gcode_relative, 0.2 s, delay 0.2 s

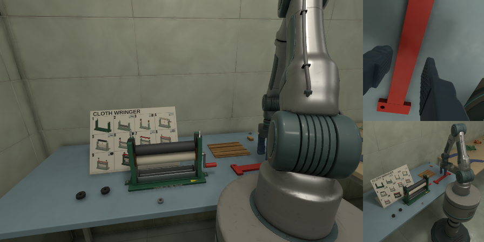R 407 -111 67, -11 -2 -99, -96 -26 11, 43. Base. Camera -294 220 481, 94 8 -33, 8 -100 -2

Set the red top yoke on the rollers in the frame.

G91 G1 X0.4 Y0.4 Z-13.2 A0.0 B0.0 C0.0 S42.1
